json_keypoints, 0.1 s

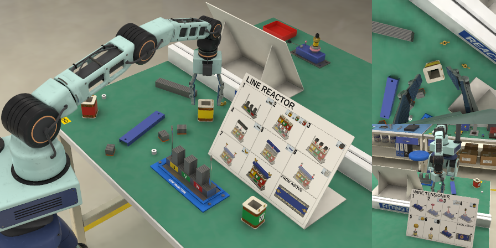R 669 274 82, 0 0 -100, 88 -48 0, 78. Base. Camera -105 -1092 1165, 36 71 -61, 89 -45 0
{"arm": {"points": [669.2, 274.8, 201.5, 625.7, 298.0, 81.7, 711.7, 250.7, 81.5]}, "base": [0.0, 0.0, 0.000]}

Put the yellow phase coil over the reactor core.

{"arm": {"points": [668.4, 275.3, 184.5, 626.5, 299.0, 64.2, 712.4, 251.8, 64.8]}}
